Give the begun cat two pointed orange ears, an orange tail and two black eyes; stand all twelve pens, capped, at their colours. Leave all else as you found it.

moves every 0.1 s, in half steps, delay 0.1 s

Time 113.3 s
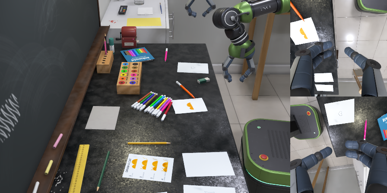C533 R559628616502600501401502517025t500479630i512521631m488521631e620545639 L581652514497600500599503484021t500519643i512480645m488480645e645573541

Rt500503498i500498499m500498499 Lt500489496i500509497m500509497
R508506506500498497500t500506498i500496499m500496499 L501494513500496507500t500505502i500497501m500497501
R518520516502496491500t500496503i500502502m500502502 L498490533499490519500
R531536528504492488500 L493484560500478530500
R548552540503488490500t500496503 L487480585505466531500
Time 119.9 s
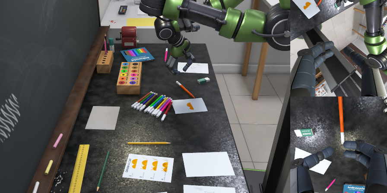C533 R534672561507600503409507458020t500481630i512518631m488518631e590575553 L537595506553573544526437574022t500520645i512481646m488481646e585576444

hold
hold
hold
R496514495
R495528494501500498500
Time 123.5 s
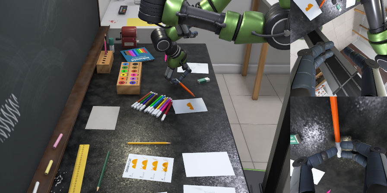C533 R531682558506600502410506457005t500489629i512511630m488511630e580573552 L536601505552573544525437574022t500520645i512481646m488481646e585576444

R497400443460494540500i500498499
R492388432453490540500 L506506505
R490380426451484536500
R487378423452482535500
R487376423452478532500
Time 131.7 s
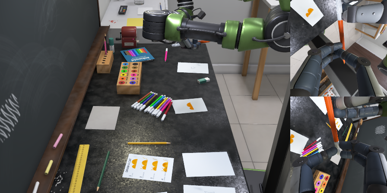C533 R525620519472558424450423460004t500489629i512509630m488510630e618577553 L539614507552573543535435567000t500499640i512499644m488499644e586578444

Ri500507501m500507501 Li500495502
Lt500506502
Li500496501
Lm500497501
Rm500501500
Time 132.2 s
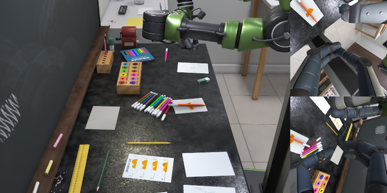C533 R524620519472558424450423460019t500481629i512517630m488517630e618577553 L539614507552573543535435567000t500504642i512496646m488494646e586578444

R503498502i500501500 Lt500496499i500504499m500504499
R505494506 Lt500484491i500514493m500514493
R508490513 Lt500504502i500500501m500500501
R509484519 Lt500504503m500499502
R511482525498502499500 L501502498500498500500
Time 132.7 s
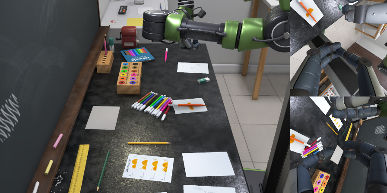C533 R525619520472558424450423460020t500481629i512518630m488518631e618577552 L539614507552573543535435567000t500504642i512496646m488496646e586578444

R516480532496504499500 L499506494503494500500i500499501
R521494525489512495500 L496514492507486500500t500499498i500504498m500504498
R523518509480522490500 L491522486513478502500t500486492i500514493m500514493
R523544489469532485500 L487532481519468501500t500476484i500522487m500522487
R522564477460540480500 L482544474523458502500t500476484i500521488m500521488
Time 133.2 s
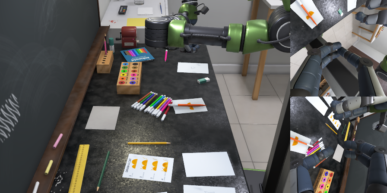C533 R529619525467553422443423472020t500481629i512518630m488518631e621576550 L537617505547571552529432567000t500505642i512498645m488499645e588578444

R517572470455544477500 L477554473528448503500t500484490i500514492m500514492
R512578467453546473500 L473562475528444506500t500492496i500508496m500508496
R509578467455548470500 L471568481527440510500t500498500i500503499m500502499
R511578468458548469500 L468572489527440515500t500504502i500498501m500498501
R519574474460548466500 L465576497522440521500t500507503i500496502m500496502
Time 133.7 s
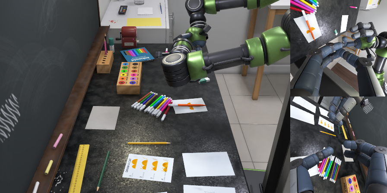C533 R531635518448534421427434520020t500481629i512518630m488518631e626575548 L531629501518558580506419558000t500502641i512500645m488499645e598577443

R530572480463550466500 L466580500514440525500t500506502
R542570484466550462500 L472580494503440530500m500497501
R552568483468550462500 L486576485494440532500
R559568484471548459500 L504570478486444537500
R561572481470546456500 L518566476477450538500t500496498i500504498m500504498
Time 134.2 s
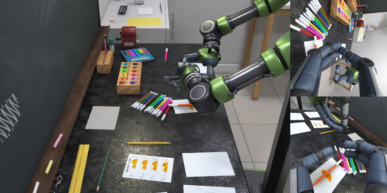C533 R538651513429531437429466562020t500481629i512518630m488518631e630574548 L523646500469551581499415553000t500508643i512496646m488496646e604576443

R559578477474542451500 L524562488468462541500t500483491i500513493m500514493
R552586473475538447500 L525560506460478545500t500474483i500522487m500522487
R545590473479534445500 L525552526455494548500t500477485i500519488m500519488
R536592472483528448500 L529544541452506549500t500486492i500513493m500513493
R529586477489520457500 L532534548454514546500t500494497i500507497m500507497
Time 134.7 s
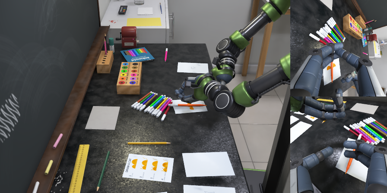C533 R550669508427549452447505585020t500481629i512518630m488518631e632573555 L527660500437552557512433574000t500500639i512501644m488501643e610575436

R519576484494512471500 L536526549456520542500t500499500i500502499m500502499
R510558493497506483500 L534526545466520537500t500505502i500497501m500497501
R505536496 L527536535474516528500t500507503i500495502m500495502
R503520500 L518540523484510518500t500507503
Rm500504503 L508536513
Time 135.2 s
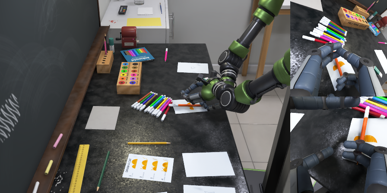C533 R553682506433559455455516588018t500481629i512518630m488513628e621576558 L534667509429548551537463585000t500504641i512498645m488498645e602575430

R499508502497500500500m500505503 L502524507
Rm500505503 Lt500496498i500504498m500504498
Lt500483491i500514493m500514493
Rm500507504 Lt500473483i500522487m500522487
Rm500508504 Lt500477486i500519489m500519489
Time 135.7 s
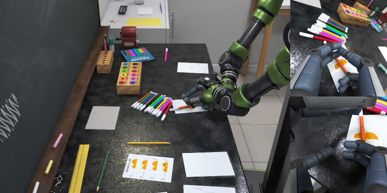C533 R553684506433560456456516588018t500481629i512518630m488514628e620576558 L535671510428547551539465586000t500504641i512499645m488499645e597577434

Rm500509505 Lt500486492i500512493m500512493
Rm500509505 Lt500494497i500507497m500507497
Rm500510505 Lt500499500i500502499m500502499
Rm500511505 L497502500t500506503i500497502m500497502
Lt500508503i500495502m500495502
Rm500512506
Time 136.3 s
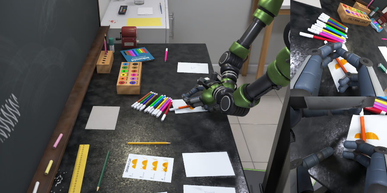C533 R553683506433560456456516588018t500481629i512518630m488514629e620576558 L535671510428547551539465586000t500503641i512499645m488499645e597577434

Rm500513506 L499500502
Lt500503501
Rm500514506 Lt500490495i500509496m500508496
Rm500515506 Lt500478487i500518490m500518490
L499504502t500473483i500523486m500523486
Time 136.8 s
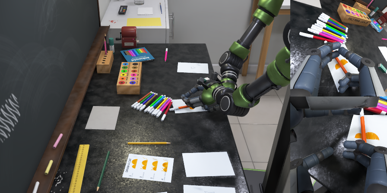C533 R553683506433560456456516588019t500481629i512518630m488515629e620576558 L534671510428547551539465586000t500506641i512498645m488498645e597577434

R497504500m500515507 L499508504t500482489i500516491m500516491
Rm500516507 L501512506t500491495i500509495m500509495
L501512506t500497499i500504498m500504498
L500514503498500499500t500503502i500499501m500499501
Rm500516507 L500514503t500508504i500495503m500495503
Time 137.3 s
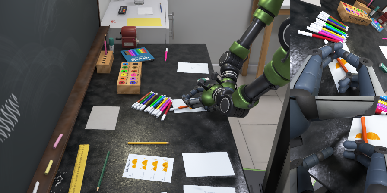C533 R553683506433560456456516588019t500481629i512518630m488516630e620576558 L535673511428547551538465586000t500501639i512500644m488500644e595577436

L498512503m500495502
Rm500517507 L499508502t500507503m500496502
Li500497501
Rm500517507 Lm500499500
Rm500517507 L499502502t500490495i500508495m500509495
Rm500518507 Lt500478487i500518489m500519489
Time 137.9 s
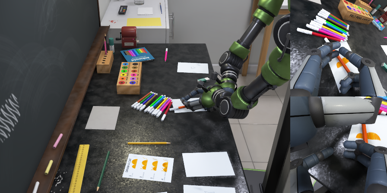C533 R553683506433560456456516588020t500481629i512518630m488517630e620576558 L535675511428548551538466586000t500509643i512496647m488495647e592577438

Lt500473483i500522486m500523487
Lt500482489i500516491m500516491
Lt500491496i500509496m500509496
Lt500497499i500504499m500503499
Rm500518507 L500502500t500503502i500499501m500499501
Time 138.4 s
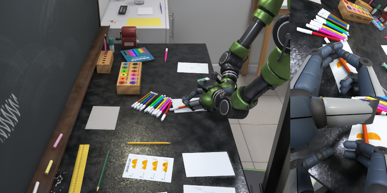C533 R553683506433560456456516588020t500481629i512518630m488517630e620576558 L535675511428548551538466586000t500501639i512501643m488501643e592577439

L500504500t500508503i500495502m500495502
Li500496502m500495502
hold
Lt500505502
Lt500497499i500503498m500503498
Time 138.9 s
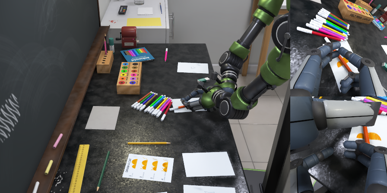C533 R553683506433560456456516588020t500481629i512518630m488518630e620576558 L535676511428548551538466586000t500508642i512496646m488496646e592577439

Lt500484492i500513493m500514493
Rm500518508 Lt500474484i500522487m500522487
Lt500477486i500519489m500519489
Lt500487492i500512493m500512493
L497502500t500494497i500507497m500506497
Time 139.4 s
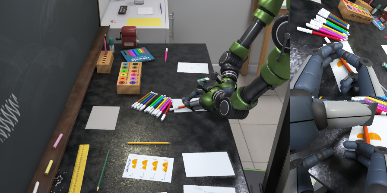C533 R553683506433560456456516588020t500481629i512518630m488518631e620576558 L535676511428548551538466586000t500501639i512501644m488501644e592577439

L497504500t500500501i500502499m500502499
L499504502t500505503i500497502m500497502
Lt500508503i500495502m500495502
Lm500496502
hold
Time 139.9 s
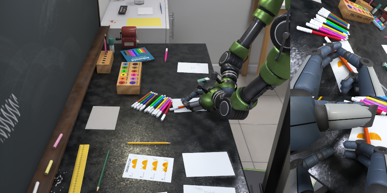C533 R553683506433560456456516588020t500481629i512518630m488518631e620576558 L535676511428548551538466586000t500505641i512498646m488498646e591578440

hold
Lt500490495i500508496m500508496
Lt500478488i500518490m500518490
Lt500473483i500523486m500522486
Rm500517507 L497502500t500482490i500516491m500516491
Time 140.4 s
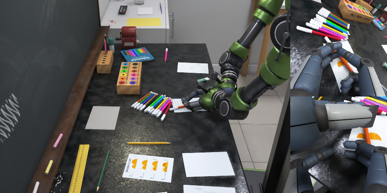C533 R553683506433560456456516588020t500481629i512518630m488518631e620576558 L535676511428548551538466586000t500502639i512500644m488500644e591578440

L498504499t500491495i500509495m500509495
Lt500498499i500504498m500504498
L499504502t500503502i500499501m500499501
Lt500508504i500495503m500495503
hold
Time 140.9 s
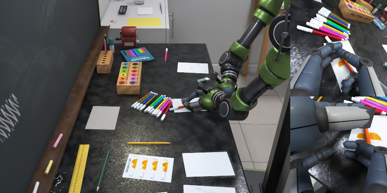C533 R553683506433560456456516588020t500481629i512518630m488518631e620576558 L535677511428548551538466586000t500502640i512499645m488499645e590578441

Lt500507503i500496502m500496502
L500500500i500497501m500497501
Lm500499500
Lt500490495i500509495m500509495
R497504500 L499496502t500483492i500514493m500514493
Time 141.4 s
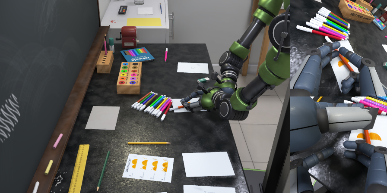C533 R553683506433560456456516588020t500481629i512518630m488518631e620576558 L535677511428548551538466586000t500509643i512495647m488495647e590578441

R499492502 L497480500t500491496i500506496m500506496
R496478502499498502500 L496458499504500498500t500507502i500491501m500491501
R493462502503492510500m500513505 L492440494513498489500t500517504i500481503m500481503
R489448502507484518500m500505501 L486430492523496482500t500517504i500482503
R486450502516472529500m500489495 L478430489533494475500i500487502m500487502
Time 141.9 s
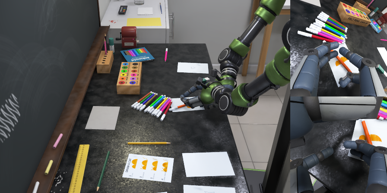C533 R552679506433558455453514587028t500481629i512518630m488533637e624575559 L534670511430548553536461584008t500513643i512488646m488488646e596577434

R481458506523464539500m500486494 L474432488538494471500m500495500
R475466507528456543500m500487494 L471434486541494468500i500498499
R474468508530452544500 L469432485542496466500i500500499
R472468507531450542500 L466430485542500466500t500499500
R474470508532448541500 L463426486539506467500
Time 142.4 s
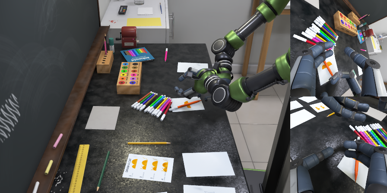C533 R548670507433548444430482569021t500481629i512518630m488519631e629574555 L528654508439547564520431569024t500521645i512480647m488480647e607575432

R474470508533448539500 L462422484536514464500i500501500m500501500
R475472507534446538500 L460418483532520464500
R475472507534446535500 L459414482526528465500
R476472505535444533500 L459416482518534466500
R476472505535444530500 L459418482508538469500
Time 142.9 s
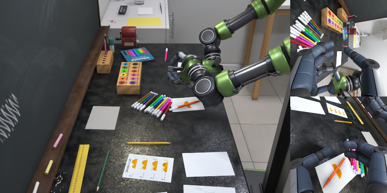C533 R543663508445546430420446527020t500481629i512518630m488519631e627575553 L520636505462542582507413548022t500520645i512481647m488481647e608575440

R476472505535444530500 L462424484500542470500
R476474505536444529500 L465428487493544472500
R478474503537442527500 L467432488486544475500
R479472502538442526500 L471436489479542475500
R479472502539442524500 L473440490475540477500
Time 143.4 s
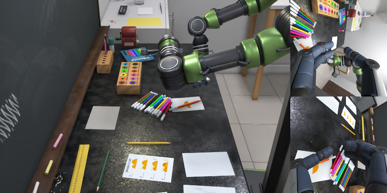C533 R538658509467556424434429476020t500481629i512518630m488519631e622576554 L512620502499550587504413550022t500520645i512481647m488481647e595577443

R479472502539444524500 L473442493472540477500
R479472502541444522500 L475444494469538478500
R479470502542444521500 L476448495468534479500
R479470502543446519500 L479452495468530479500
R478468499546446519500 L482460497473526483500
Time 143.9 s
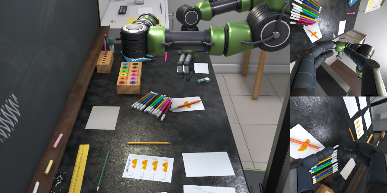C533 R533652510488575435467435432020t500481629i512518630m488519631e616577556 L507608499532565569506426567022t500520645i512481647m488481647e575577444

R478470499547448517500 L487466498478520486500
R478468499549448514500 L494480498486512492500
R480468500552450513500
R478466499553452512500 L503496500
R480468497556456511500
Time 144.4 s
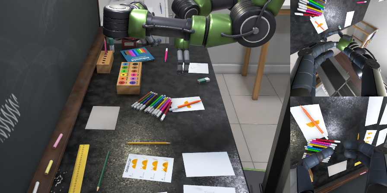C533 R528645511499593464507464407020t500481629i512518630m488519630e607578555 L504603498545570555509435575022t500520645i512481647m488481647e564575446

R480470497554462507500
R482474497550468507500
R486480499541474505500
R490484500529480504500
R497490500518488503500
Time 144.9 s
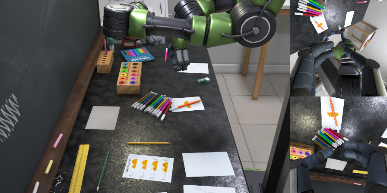C533 R524640511498600501533501406020t500481629i512518630m488519630e598577549 L505603498545570556509435575022t500520645i512481647m488481647e564575446

hold
hold
R502500501
hold
hold
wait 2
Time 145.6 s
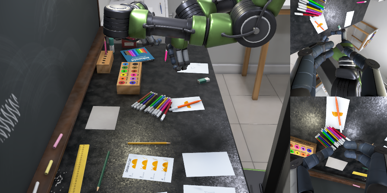C533 R523639511497600506537507407020t500481629i512518630m488519630e597577547 L505603498545570556509435575022t500520645i512481647m488481647e564575446

L504498501
hold
L504498501
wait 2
R502502501 L503502500
R502510501e497510498 L503510500e497510500
R502524501e497524498 L502524501e497524500
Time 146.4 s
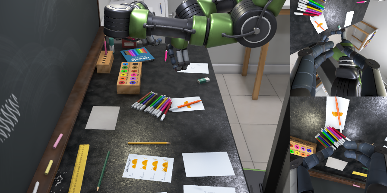C533 R523639511497600506537506407020t500481629i512518630m488519630e597577547 L505603498545570556509435575022t500520645i512481647m488481647e565575446

R502538501e497540498 L502538501e497540500
R502550501e497548498 L502550501e497548500
R503562500e497550498 L502562501e497550500
R503560500e497550498 L502560501e497550500
R503554500e498550499 L503554500e497550500
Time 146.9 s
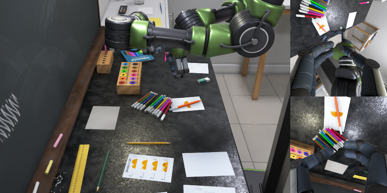C533 R523648511497600506536507407020t500481629i512518630m488519630e597585547 L505612498545570556509435575022t500520645i512481647m488481647e565583446

R502548501e498550499 L503548500e497550500
R502546501e498550499 L504544501e497550500
R502546501e498550499 L503546502e497550500
R502548501e498550499 L502548501e497550500
R502548501e498550499 L502550501e497550500
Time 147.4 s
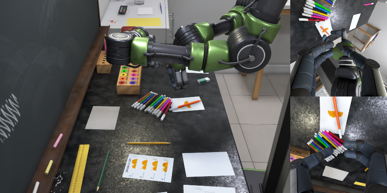C533 R523660511497600506537507407020t500481629i512518630m488519630e597596547 L505624498545570556509435575022t500520645i512481647m488481647e565594446

R502548501e498550499 L503548500e497550500
R503550500e498550499 L503548500e497550500
R503548500e498550499 L503548500e497550500
R503548500e498550499 L502548501e497550500
R502548501e498550499 L502548501e497550500
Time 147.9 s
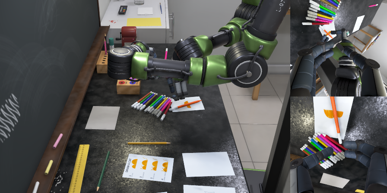C533 R523671511497600506536507407020t500481629i512518630m488519630e597608547 L505635498545570556509435575022t500520645i512481647m488481647e565605446

R502544501e498550499 L502544501e497550500
R502534501e498548499 L502532501e497548500
R502518501e498532499 L502518501e497532500
hold
hold
